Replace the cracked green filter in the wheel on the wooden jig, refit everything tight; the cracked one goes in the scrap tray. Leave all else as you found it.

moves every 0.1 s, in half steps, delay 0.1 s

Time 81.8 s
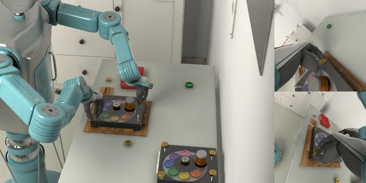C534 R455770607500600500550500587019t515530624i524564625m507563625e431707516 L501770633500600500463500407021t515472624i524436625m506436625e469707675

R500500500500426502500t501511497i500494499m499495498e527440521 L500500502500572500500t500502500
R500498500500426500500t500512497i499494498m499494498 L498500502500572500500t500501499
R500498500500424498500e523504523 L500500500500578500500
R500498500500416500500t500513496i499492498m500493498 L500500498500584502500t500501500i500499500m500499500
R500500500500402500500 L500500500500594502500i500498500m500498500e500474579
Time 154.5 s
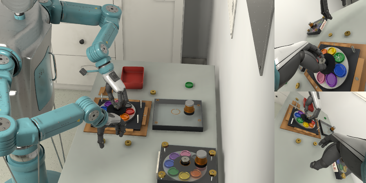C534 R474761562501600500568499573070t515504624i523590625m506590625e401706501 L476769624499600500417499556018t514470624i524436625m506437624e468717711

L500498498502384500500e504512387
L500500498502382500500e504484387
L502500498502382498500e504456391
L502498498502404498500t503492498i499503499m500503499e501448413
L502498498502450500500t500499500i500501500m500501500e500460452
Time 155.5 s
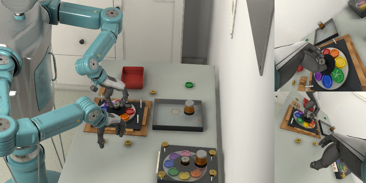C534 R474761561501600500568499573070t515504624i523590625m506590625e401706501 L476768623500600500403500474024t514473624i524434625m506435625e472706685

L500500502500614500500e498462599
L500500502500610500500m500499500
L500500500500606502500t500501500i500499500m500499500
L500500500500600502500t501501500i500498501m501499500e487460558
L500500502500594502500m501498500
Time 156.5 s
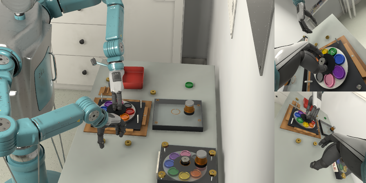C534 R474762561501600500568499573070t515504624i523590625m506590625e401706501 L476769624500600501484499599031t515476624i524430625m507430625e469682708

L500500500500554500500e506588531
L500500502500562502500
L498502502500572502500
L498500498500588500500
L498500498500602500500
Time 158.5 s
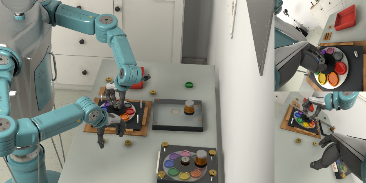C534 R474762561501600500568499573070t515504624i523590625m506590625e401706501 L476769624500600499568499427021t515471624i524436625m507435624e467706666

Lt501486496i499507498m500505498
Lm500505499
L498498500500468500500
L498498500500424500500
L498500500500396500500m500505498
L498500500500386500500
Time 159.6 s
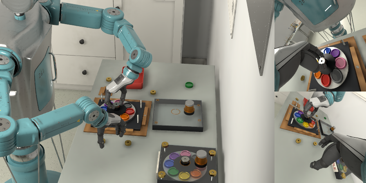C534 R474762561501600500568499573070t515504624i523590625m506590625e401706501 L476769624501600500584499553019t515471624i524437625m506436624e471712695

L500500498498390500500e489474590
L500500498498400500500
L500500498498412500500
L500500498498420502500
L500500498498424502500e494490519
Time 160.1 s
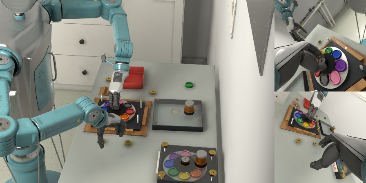C534 R474761561501600500568499573070t515504624i523590625m506590625e401706501 L476769624501600501511499599019t515471624i524437625m506436624e469705715

L500500498500424500500
L500500498500418500500
L502500498498412500500t503486496
L502498498498406500500
L502498498500400500500
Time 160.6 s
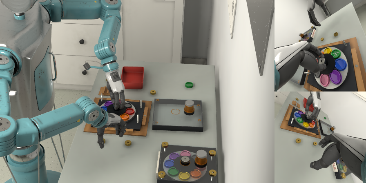C534 R474762561501600500568499573070t515504624i523590625m506590625e401706501 L476769624500600500442499582019t514470624i524437625m506436624e468708717

L502500498500394500500e512534420
L502500498500388498500
L502498498502386498500e502532391
L502498498502384500500e502502387
L500500498502382502500t504486496e502470389
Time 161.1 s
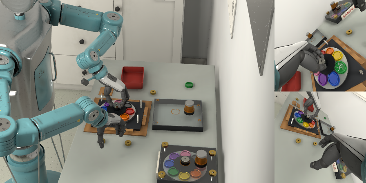C534 R474761561501600500568499573070t515504624i523590625m506590625e401706501 L476769624499600500400499499019t514470624i524437625m506436624e470717697

L500500500502388500500t503489497i499505499m500505498e497454400
L500498500504426499500t501496499i500502499m500502499e496460434
L500498500502476500500t500501500i500499500m500499500
L500498500500536500500t500502500i500499500m500499500e508470517
L500498500500584500500t500502500i500498500m500499500
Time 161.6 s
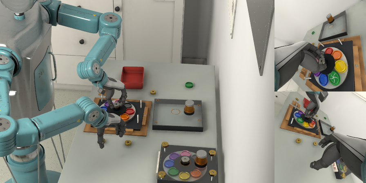C534 R474762561501600500568499573070t515504624i523590625m506590625e401706501 L476769623500600500418500443022t514471624i524436625m506434625e470710678

L500498502502608500500t500502500i500498500m500498500e514454575
L500498502502616500500t499502500i500498500m500498500
L500498502500616502500e500462599
L500500500500614502500t500502500i500498500
L500500500500610500500m500499500e491462586
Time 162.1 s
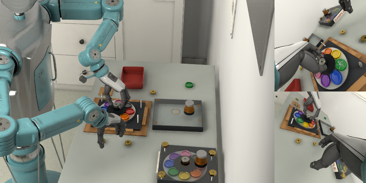C534 R474761561501600500568499573070t515504624i523590625m506590625e401706501 L476768624500600501407500536027t514474624i524433625m506432625e472699697

L500502502500604500500i500498500
L500500502500598502500
L500500500500590502500m500499501e491440507
L502498500498572502500i500499501
L504498498498554502500t501501500
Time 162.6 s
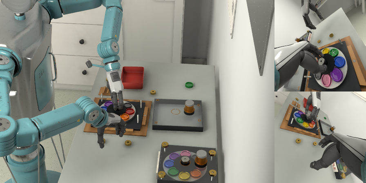C534 R474761561501600500568499573070t515504624i523590625m506590625e401706501 L475769624501600502469499595030t514475624i524431625m507430625e470688711

L506498499498546500500e498478486
L506498497500544498500e504536516
L500502498500554500500e508594533
L498502500500566502500e506614528
L498500502500574502500
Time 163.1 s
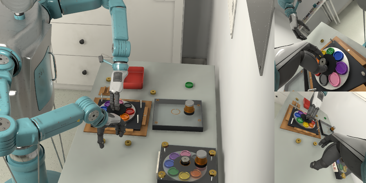C534 R474762561501600500568499573070t515504624i523590625m506590625e401706501 L476768623500600501514499599031t515476624i524430626m507430626e470689711

L500498502500590500500
L500500500500606498500
L500502498500614500500e508528404
L500502498500618500500t500498501i500503500m500503500
L498502500500618500500t500498500i500503499m500502499
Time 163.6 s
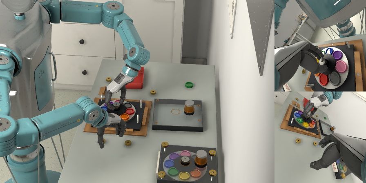C534 R474761561501600500568499573070t515504624i523590625m506590625e401706501 L476768624500600500585500552031t515476624i524430626m507430626e472706699

L500502500500608498500t501493499i499505499m500504499e493496394
L500502500502566498500t500496500i500504500m500505500
L502500500504514498500t500499500i500499500m500500501
L502500502504452498500t500494498i500501499m500501499
L500500502502408498500t500488497i499504499m500503498e509498590
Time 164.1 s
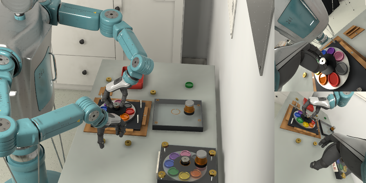C534 R474762561501600500568499573070t515504624i523590625m506590625e401706501 L476768623500600499600500500024t516473624i524434625m507434625e471707680

L501500504500388498500t501486496i499506498m500505497
L498500502500384498500i499505499e498486613
L498500500500384500500t504487497i499507499m499504499
L498498500498388500500e490460584
L498498500498406500500
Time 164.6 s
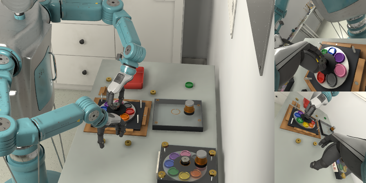C534 R474761561501600500568499573070t515504624i523590625m506590625e401706501 L476769624501600501554499584019t513470623i523436625m506437623e471705705

L498498500498424500500i499507498m500503499e495432525
L498500498498432500500
L496500501500438500500e496434497
L494498501500444500500e497480504
L494500499500444500500e498530518
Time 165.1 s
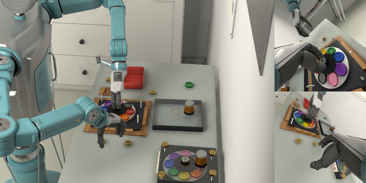C534 R474761561501600500568499573070t515504624i523590625m506590625e401706501 L476768624500600501492499600018t513470624i523436625m506438624e469689712

L496500499498432500500
L498498498498418498500t506488497i499506498
L498498496500408498500
L498498496500400498500
L498498496500394498500e513536426
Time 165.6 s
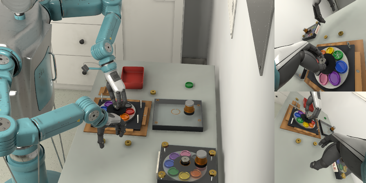C534 R474761562501600500568499573070t515504624i523590625m506590625e401706501 L476768624499600501430499571018t514470624i523436625m506438624e470700713

L498498496498388498500
L499496494500384498500t505487496i499507498e505534395
L499496494500384500500e498522389
L499496494502384498500e494484386
L499496496502388498500e491450394
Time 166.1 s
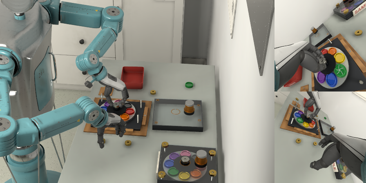C534 R474762562501600500568500573070t515504624i523590625m506590625e401706501 L476768624498600500402498479018t514470624i523436625m506438624e472709691

L499496496502424498500e491454429
L502496498502466498500
hold
hold
hold
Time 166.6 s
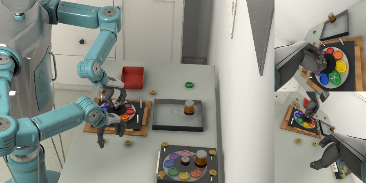C534 R474761562501600500568499573070t515504624i523590625m506590625e401706501 L476768624499600500422500438018t515469623i523435625m506437624e470702676

hold
hold
hold
hold
Li499509497m500503499
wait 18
L502496498e500488498
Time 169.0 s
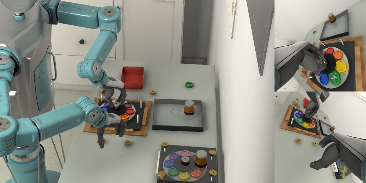C534 R474761561501600500568499573070t515504624i523590625m506590625e401706501 L476768624499600501422500438018t515469623i523435625m506437624e470702676

R501498504 L504490498e500480498
R501490522 L502484498e500480498
R502480548500504500500 L504480499500504500500e503480506
R504478582500506500500 L514480516500516500500t501493498i499507498m500500501e505466526
R506482608500508500500 L531478538500530500500e509458557
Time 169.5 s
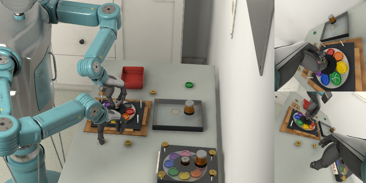C534 R474759566501600500569499573070t515504624i523590625m506590625e403706501 L476765624499600500421500439018t516470624i523435625m506438624e470698676

R507490622500510500500 L550480564500548500500e511456603
R508500626500510500500 L563488583500564500500t501491498i499508498m500502499e506468640
R508506626500510500500e603522568 L572496594500572500500t501489498i499509498m500503499e491482664
R506512624500510500500e599524580 L573502596500572500500t502488497m500503498e473492669
R505520620500510500500e588530590 L573510596500572500500i499509497e456496659
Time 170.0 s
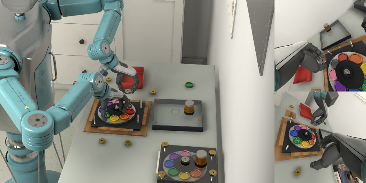C534 R475758593500600500574500568070t515504624i523590625m506590625e427711514 L487762638500600500404500474019t515470624i524435625m506437625e471689704

R504528614502510500500e574536593 L573516596500572500500t502487497i498511497m500504499e443500640
R504532592502508500500 L573524596500572500500t502488497e440504618
R502532564 L568530590500572502500e452504581
R502522532500502500500 L555530572500560500500t502489497i499509498m500502500e469498544
L543528551498546498500t501491498i499508498m500501500e486494518
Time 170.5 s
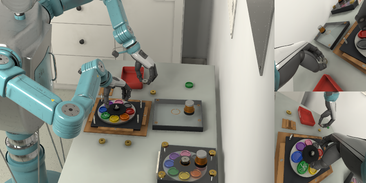C534 R476765623500600500579500561070t515504624i523590625m506590625e444719535 L507767665499600501410498543018t515470624i523436625m506439624e458689737

L534528542500540500500t501492498i499507498m500501500e497498504
L533530540500538500500t501495499i499505499m501500500e501520504
L531536534500538498500t501496499i500504499m501499500e497548510
L522542527500532498500t501497499
L510534515500520498500t501498500i500503499
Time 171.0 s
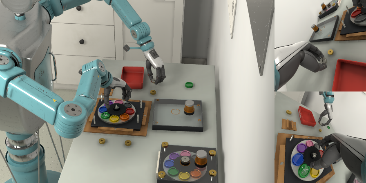C534 R476766624500600500579500561070t515504624i523590625m506590625e445720536 L516774676499600500429499571019t515470624i524435626m506438625e456693740

L503524506i499504499
L500514500t501496499
L500510498t501497499i500502499
Lt500499500i500501500
L500502500500498500500t500501500i500499500m500499500
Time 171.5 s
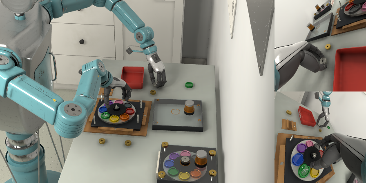C534 R476766624500600500579500561070t515504624i523590625m506590625e445720536 L519781679501600500438500579021t515472624i524436626m507437625e456700740

L500502500500500500500t500501500i500498500m500498500
Lt500502500i500498500m500497500
Lt500503500i500497500m500497500
Lt500508500i500493500m500493500
Lt500509500i500492500
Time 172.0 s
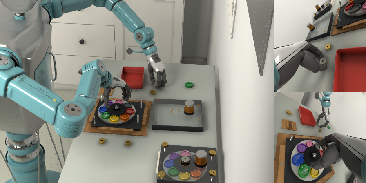C534 R476766624500600500579500561070t515504624i523590625m506590625e445720536 L519781679501600500438500579024t515473624i524434626m507434625e456700740

Lt500508500i500493500
hold
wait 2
Lt500499500
Lt501493499i499503499m499502499
Lt501487498i499506499m499505499
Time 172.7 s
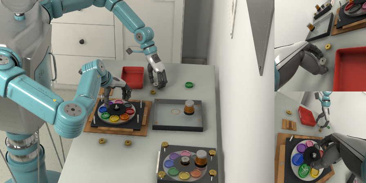C534 R476766624500600500579500561070t515504624i523590625m506590625e445720536 L519781679501600500438500579040t515482624i524425625m507428625e456700740

L500502500t501483497i499508499m499507498
Lt501489498m500504499
Lt499508502i501497501m500495501
Lt499513502i501495501
Lt499512502
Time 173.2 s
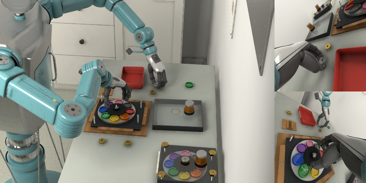C534 R476766624500600500579500561070t515504624i523590625m506590625e445720536 L518781679501600500438500579023t516470623i523431625m506433624e456700740

Li501496501
Lt500504501
hold
Li500499500
hold
Lt501501500
Li500501500
Lt501500499
Li499502499
Lt501499499
Lt500498500i499502499
hold
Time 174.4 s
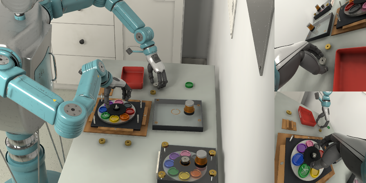C534 R476766624500600500579500561070t515504624i523590625m506590625e445720536 L518781679501600500438500579038t515480624i524428625m506428625e456700740

Li500501500
Li500500501
Lt499498500
R500504500 L500498500
R498510500 L500494500i501499500
R498518498 L500486500t500501500
R498524498 L502478500t500501500
R500526500 L502472500
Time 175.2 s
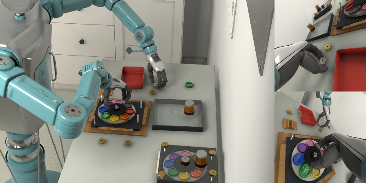C534 R476768624500600500579500561070t515504624i523590625m506590625e444721536 L518780679500600500438500579035t515478624i524428625m506428625e456699740

R500520500 L500472500
R500512500t500505500i500495500m500495500 L500474500
Rt500511500i500489500m500489500 L500480500
R500502500500498500500t500512500i500488500m500488500 L500488500
R500500500500500500500t500511500i500488500m500500499 L500494500
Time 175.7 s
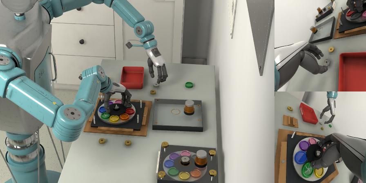C534 R476772624500600500579500561061t515509624i523584625m506586625e443724536 L518773679501600500438500579036t515479624i524428625m506428625e455696742

Rt501500500i501500500m500499499
R498502498500500500500t500501500i500502500m500498499
Rt500505500i500499500m500493500
hold
R500502500500502500500
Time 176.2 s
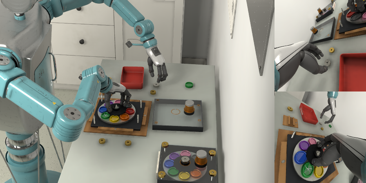C534 R476772624500600500579500561049t515516624i524579625m506582625e443724536 L518772679501600500438500579036t515479624i524428625m506428625e455696742

Rt500505499i500496500m500496500
Rt500505499i500496500m500496500
Rt500505499i500496499m500496500
Ri500496500m500497500
Rt500503500i500496500m500497500
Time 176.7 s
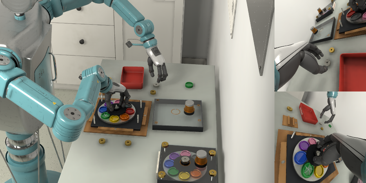C534 R476772624500600500579500561034t515524624i524572625m506574625e443724536 L518772679501600500438500579036t515479624i524428625m506428625e455696742

Rt500503500 Lt500503501i499496501m500503499
Rt500503500i500497500m500498500 Lt500512502i497487502m499516489
Rt500504500i500497500m500497500 Lt501521501i495476501m499526471
Ri500497500 Lt501525499i495473498m500522461
Rt500504499i500496499m500497499 Li495482496m501512467
Rt501505499 Lt500513497i496491497m501503482
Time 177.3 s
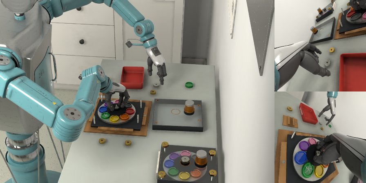C534 R476772624500600500579500561026t515527624i524568625m506569625e443724536 L518772679501600500438500579056t515499626i520403627m505454596e455696742

Ri499497500m500498500 Lm501502492
Lm500500495
hold
Rt500505499i500498499m500499500 Lm500499498
Rm500498500
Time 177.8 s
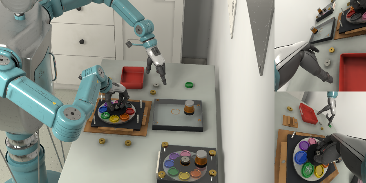C534 R476772624500600500579500561023t515528624i523565625m506567625e443724536 L518772679501600500438500579071t515512623i516394624m506457575e455696742

Ri500498499
Rm500499500 Lt500498501i499503501
R502498500 L498498496500490502500t500489502i499511502
R502494500 L491492489500476502500t500485501i500516500
R500488500 L486488482500464500500t500487499i500513497e498482500
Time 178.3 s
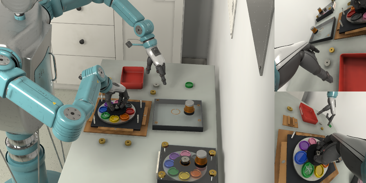C534 R476772624500600500579500561022t515528624i524565625m506566625e443724536 L518772679500600500436500577066t515509624i515399625m506456575e455695742

R500484500 L481490478500454500500t500491494i500510490e497506504
R500484502 L481492478500448500500t500490488i501511484e497524506
R500480502 L478490471500442500500t501489484i501510486e505526495
R500470500 L471486461500432500500t500495491i500503493e519518475
R500464486500498500500i500497500 L462486452500424498500t500495493i500501498e533512456
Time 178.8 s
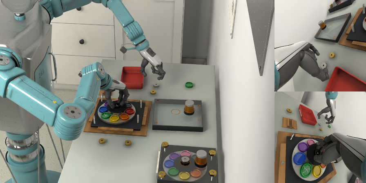C534 R476768624500600500579500561022t515529624i524565625m506566625e444722536 L513770673499600501411499545033t516487613i516422610m506456575e455696742

R499466464500496500500 L459488449500422498500t500498498i500501499m500500499e544510436
R497470432500494500500 L459492449500422498500t500496499i500504499m500500497e548512421
R496472404500492500500 L457494449500422500500t500500499i500501500m500501500e548512405
R494476386500490500500 L455494449500422500500t500500499m500500501e545504394
R493484378500490500500 L457494449502422500500e538506388
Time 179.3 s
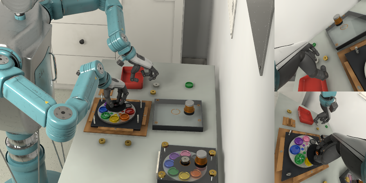C534 R476759611501600500577500564022t515529624i524565625m506566625e438715524 L503767660500600500402500479027t516482607i516425607m506457573e465700725

R494490376500490502500 L458498451502422502500i500499500e528512388
R496496375500490502500 L457500449500422502500e518500389
R495502378500492500500 L457498449500426500500e510480390
R495510380498492500500 L457498449502428500500e503470395
R495518396498492500500 L458500451500446500500e497476412
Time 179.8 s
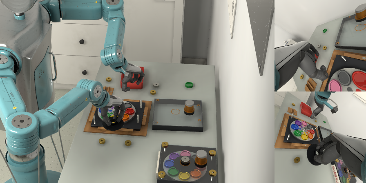C534 R474757579500600501571499570022t515529624i524565625m506566625e412707505 L492766647500600500438499421028t516483607i516424608m506456574e472699696

R498524420500492500500 L458500451500474500500e493478428
R498520454 L458500451e490482441
R499510480498498500500 L457502449e489502447
L457504449e491530457
L457506449e491550461
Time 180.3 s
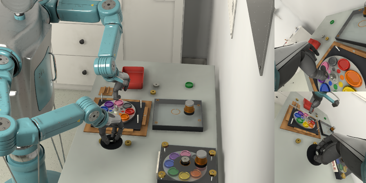C534 R474761561500600500568499574022t515529624i524565625m506566625e401705501 L481766634500600500459500409028t516483607i516424608m506456574e470695677

L459508451e487556461
L459508451
L462510456
L467514462
L474514469
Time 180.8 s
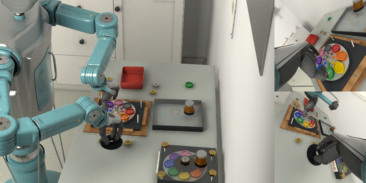C534 R474761561500600500567500574022t515529624i524565625m506566625e401706501 L470768621500600500459500409028t516483607i516424608m506456574e467705666

L481512478
L488508487
hold
hold
hold
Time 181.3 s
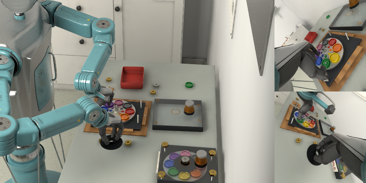C534 R474761561500600500567500574022t515529624i524565625m506566625e401706501 L466771616500600500459500409028t516483607i516424608m506456574e464708661

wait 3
L498512500
L498522502
L498528502e496526501
L500528500e496528501
L500526500e496524501
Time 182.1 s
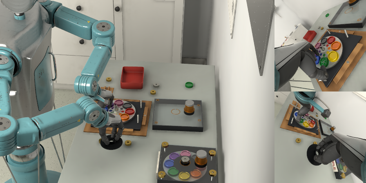C534 R474761561500600500567500574022t515529624i524565625m506566625e401706501 L465774616500600500459500409028t516483607i516424608m506456574e464711661

L500522500e496520501
L500514500e496516502
L500508500t500498500i500503500
Lt501495500i501505500
L500504500500498500500
